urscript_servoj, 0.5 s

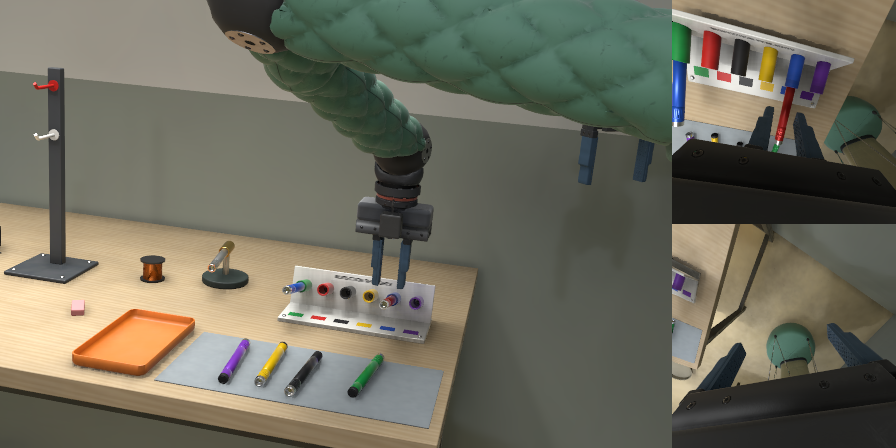R joints 86 39 -80 120 -89 98 -99, 637 -70 272, 0 0 -100, 0 -100 0, 110. L joints 104 47 -124 107 92 -65 15, 750 260 94, 1 0 -100, -66 -75 0, 28. Torso joints 692. Camera -299 962 509, 84 -48 -26, -48 -88 7
servoj([1.5070, 0.6785, -1.4018, 2.0991, -1.5560, 1.7078, -1.7254]) # right
rq_move(0) # right
servoj([1.8203, 0.8199, -2.1575, 1.8638, 1.6121, -1.1281, 0.2603]) # left
rq_move(190) # left
set_torso([0.692])

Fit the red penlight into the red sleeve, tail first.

servoj([1.5096, 0.6791, -1.3997, 2.1005, -1.5529, 1.7096, -1.7239]) # right
servoj([1.7847, 0.8065, -2.1757, 1.8551, 1.5831, -1.0867, 0.2743]) # left
set_torso([0.690])
